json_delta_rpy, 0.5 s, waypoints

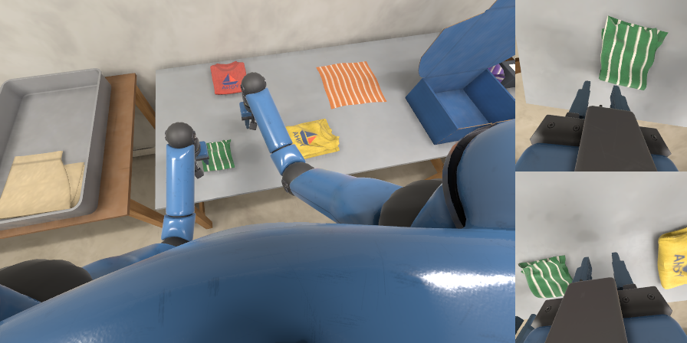R 602 -99 892, 10 0 -99, -2 -100 0, 40. L 473 131 891, 14 0 -99, 0 -100 0, 40. Base. Camera 88 -10 1594, 39 -8 -92, -20 -98 0

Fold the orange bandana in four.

{"right": {"position": {"x": 0.1, "y": -0.7, "z": -0.1}, "rotation": {"roll": 0.1, "pitch": 0.0, "yaw": 0.0}}, "left": {"position": {"x": 0.0, "y": -0.7, "z": 0.1}, "rotation": {"roll": 0.1, "pitch": 0.0, "yaw": 0.0}}, "base": {"forward": 21.1, "left": -127.7, "turn_left": 0.0}}
